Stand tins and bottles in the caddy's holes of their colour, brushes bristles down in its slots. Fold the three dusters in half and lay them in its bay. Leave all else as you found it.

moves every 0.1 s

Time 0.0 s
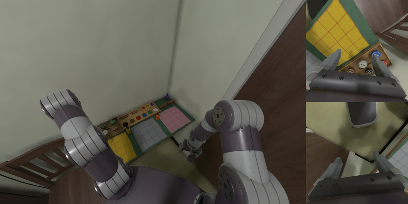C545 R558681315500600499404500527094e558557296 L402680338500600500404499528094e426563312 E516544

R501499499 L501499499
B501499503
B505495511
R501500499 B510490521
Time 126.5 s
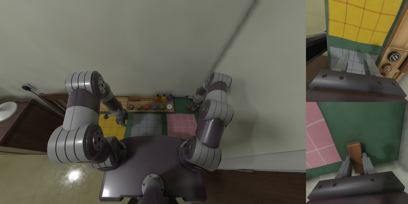C558 R591709366505600499507501600033e576591334 L449687324501600500500500600046e450563305 E500558

R499493499
R499488499
R499482499
R498478499
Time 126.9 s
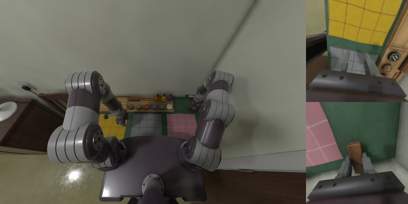C558 R591704365505600499507500600033e575587333 L449687324501600500500500600046e450563305 E500558

R490476499
R481478499
R471486499500500500500
R463494499
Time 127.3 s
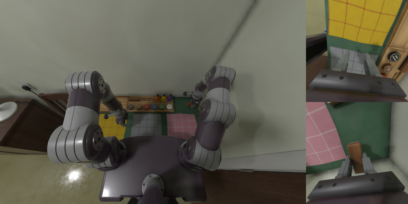C558 R585696366506600500507500600033e570579331 L449687324501600500500500600046e450563305 E500558

R458498500501499500500
R456499500
R455499499501499501500
R455499498502499501500
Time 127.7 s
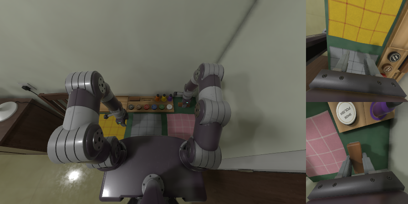C558 R567695365506600500506499600033e557576332 L449687324501600500500500600046e450563305 E500558

R455499499502499501500
R455500499502499501500
R455500500502499501500e470499502 Le500500499
R455499500502499501500e469499501
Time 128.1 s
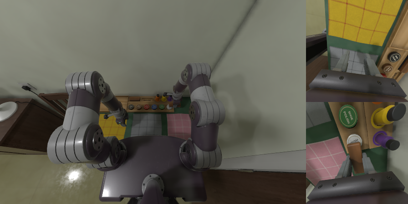C558 R545696365506600504504496600033e544576333 L449688324501600500500500600046e450564305 E500558

R454499499502499500500
R455500499502499500500
R456499499502498501500
R456499499
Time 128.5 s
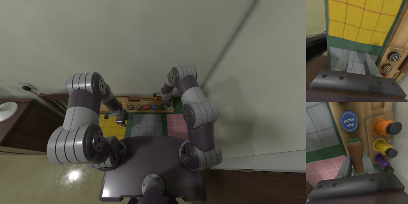C558 R525696365506600507502493600033e531577331 L449688324501600500500500600046e450564305 E500558

R455499499502499501500
R455500500
R456500499501499501500
R456499500501499501500
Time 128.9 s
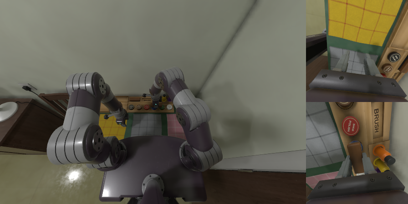C558 R508696365506599509501491600033e518580328 L449688324501600500500500600046e450564305 E500558

R458499505501499500500
R462499512
R472499523501500501500
R484499532
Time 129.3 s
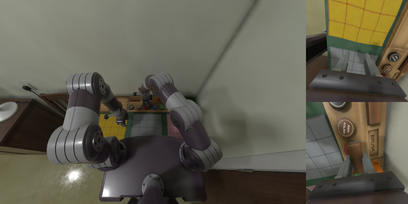C558 R490696369506599510500490600033e510587327 L449688324501600500500500600046e451564305 E500558

R494500535
R500501532
R501506524
R501512515
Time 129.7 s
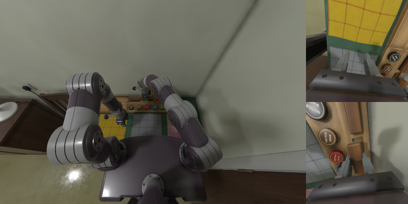C558 R486698384506599509500491600033e510597332 L449688324501600500500500600046e450564304 E500558

R502513508
R502511503
R501507500
R501503499
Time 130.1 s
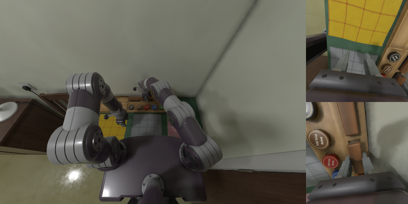C558 R487703387506599510500490599033e511604333 L449688324501600500500500600046e450564305 E500558

hold
hold
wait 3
R502499499
hold
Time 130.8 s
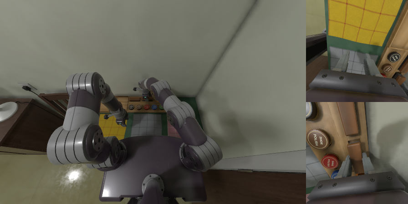C558 R487703387506599510500490599033e511604333 L449688324501600500500500600046e450564305 E500558

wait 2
R501499499
R501500499
R502502499
R502503499
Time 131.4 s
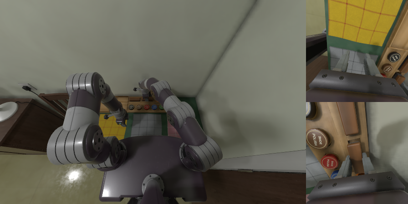C558 R487704387506599510500490599033e511604333 L449688324501600500500500600046e450564305 E500558

R501504499
R501504499
R501504499
R501504499
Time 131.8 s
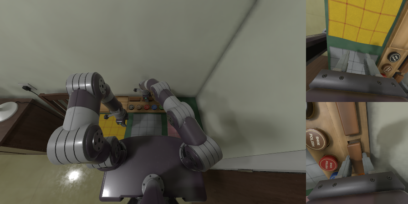C558 R487706387506599510500490599033e511606333 L449688324501600500500500600046e450564305 E500558

hold
R500501499
hold
hold
R501501499
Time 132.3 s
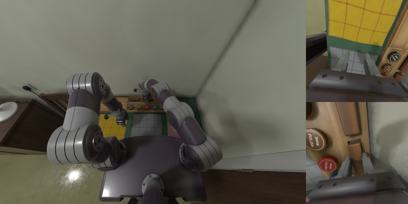C558 R487707387506599510500490599033e511607334 L449688324501600500500500600046e450564305 E500558

R501501499500500500512
hold
hold
hold
R501499499
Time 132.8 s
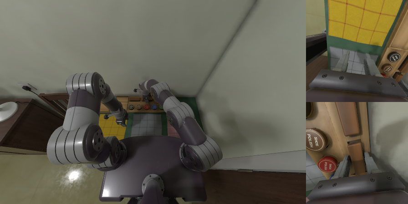C558 R487708387506599510500490599045e511607333 L449688324501600500500500600046e450564305 E500558

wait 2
R501498499
R501496499
R500492498
R500487498
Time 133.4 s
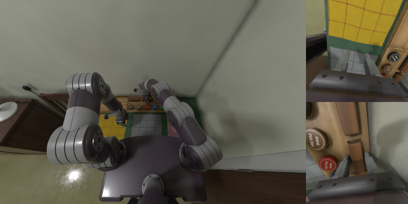C558 R487706387506599510500490599045e511606333 L449688324501600500500500600046e450564305 E500558

R501481497
R502477494
R504478484 L502499499
R507483473 L504499499
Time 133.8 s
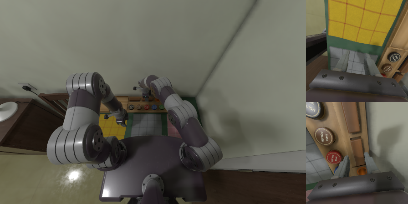C558 R488698383505599511500489599045e511595331 L449688324501600500500500600046e451564305 E500558

R511490465499500500500 L509500499
R516496460498500501500 L514501499
R523500461 L520502499
R531502464498500500500 L526502499
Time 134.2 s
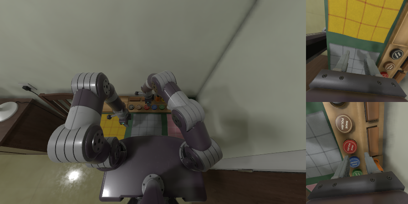C558 R495695368504599510500490600045e513582327 L455689324501600500500500600046e455565306 E500558

R537503470498500500500 L531502499
R541503476498500501500 L535503499
R543503478498500501500 L538504499
R543503479498500501500 L540504500
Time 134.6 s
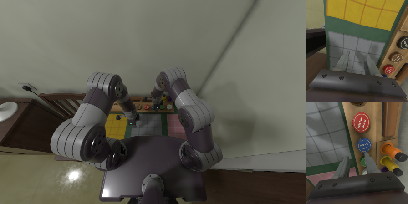C558 R511697356503600507500493600045e522576326 L469691324500600500500500600046e465566307 E500558

R543503479497500500500 L541504500500500500500
R543504479497500500500 L541504499
R542504479 L541504499
R542503479498500500500 L541504499
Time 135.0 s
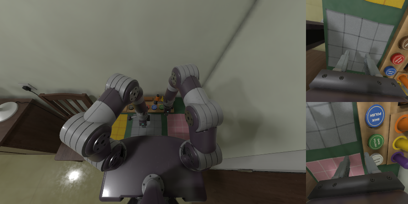C558 R530698347501600504500496600045e534574327 L487693323500600499500501600046e478569307 E500558

R542502479498500500500 L540504499
R543502480498500500500 L540504499
R543503480498500500500 L541504500
R542503481 L540504500
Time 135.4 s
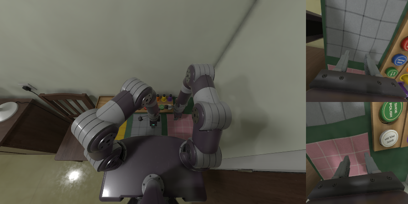C558 R549700338500600501500499600045e549574328 L505695323500600499500501600046e489573305 E500558

R542502481499500500500 L540504500501500499500
R542502480 L540504499
R542502481 L540504499
R540502483 L539505500
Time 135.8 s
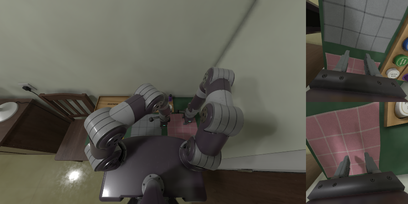C558 R566702330499600501499499600045e565575322 L522697323500600500500500600046e498578303 E500558

R537504484499500499500 L537508500
R533506485 L533512499
R526510488 L526516500500500500500
R519513490 L520517500
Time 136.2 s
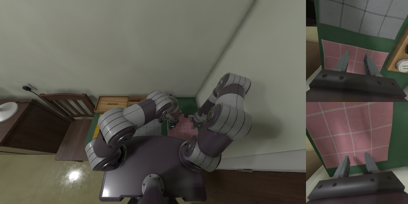C558 R580705323499600500500500600045e578578317 L536703323499600500500500600046e507587302 E500558

R512512493 L513515500
R507509496 L508512500
R504505497 L504507500
R502502498 L501503499
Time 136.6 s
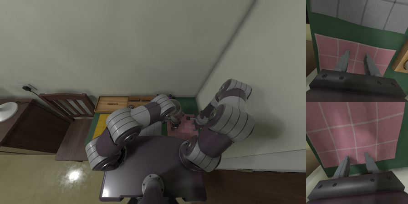C558 R584710321499600500499500600045e581583314 L541709323499600500500500600046e510593302 E500558

L500501499
hold
hold
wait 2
R498500499
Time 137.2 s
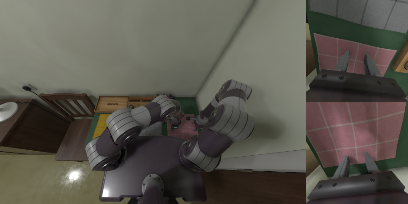C558 R585710321499600500499500600045e581583314 L541709323499600500500500600046e510593302 E500558

R497500499
hold
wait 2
R499500499 L499500499
R498502500 L499502499500500499500
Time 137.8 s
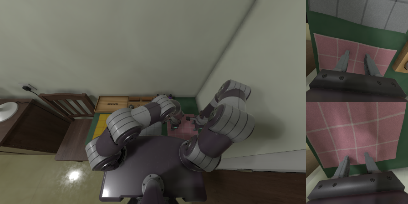C558 R584710321499600500499500600045e580584314 L541709323499600500500500600046e510594302 E500558

R498504500 L499504499501500499500
R498505499 L499505499
R498504499 L499505499
R498504500 L499505499
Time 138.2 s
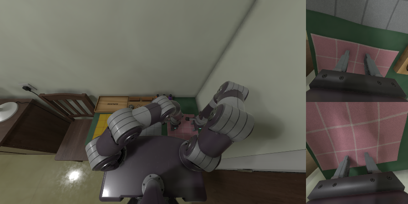C558 R584713321499600500499500600045e580586314 L541712323500600501500499600046e510595303 E500558

R499504499 L499504499
R499503499 L499503500
R499503499 L499502500
R500504499 L499503500
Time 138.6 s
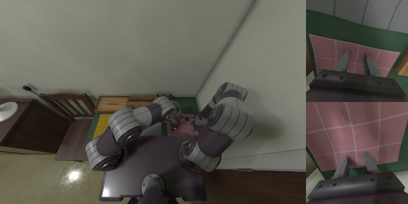C558 R584714322500600500499500600045e580587315 L542713323500600501500499600046e511597303 E500558

hold
hold
R499503499500500500493 L499503500500500500493
L499502500
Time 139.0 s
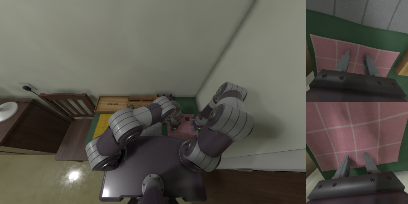C558 R584714322500600500499500600039e580587315 L542713323500600501500499600039e511597303 E500558

R500502500500500500495 L499502499500500500494
hold
hold
R500502500500500500494 L499502499500500500495
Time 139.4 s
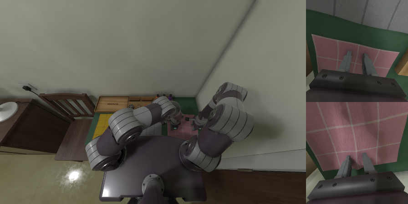C558 R584714322500600500499500600035e580587315 L542713323500600501500499600034e511596303 E500558

hold
R499502499500500500495 L499502500500500500494
hold
hold
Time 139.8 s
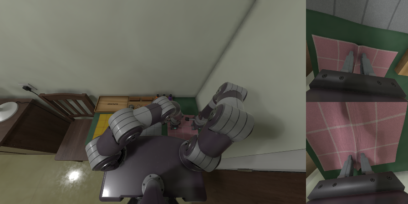C558 R584714322500600500499500600025e580587315 L542713323500600501500499600024e511597303 E500558

R499502500500500500494 L499502499500500499495
hold
L498502499500500500500
hold
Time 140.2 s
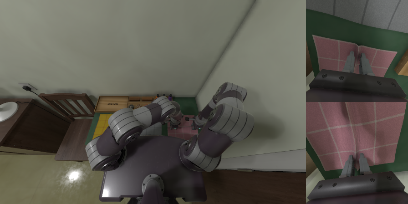C558 R584714322500600500499500600020e580587315 L542713323501600501500499600020e511596303 E500558

R499502499500500500493 L499502499500500500493
hold
hold
hold
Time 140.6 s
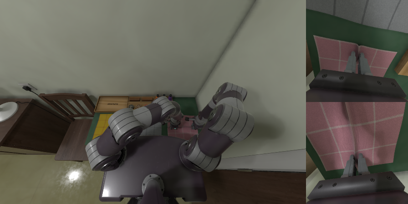C558 R584714322500600500499500600013e580587314 L542713323501600501500499600013e511596303 E500558

R499502499500500500495 L499502500500500500495
hold
hold
hold
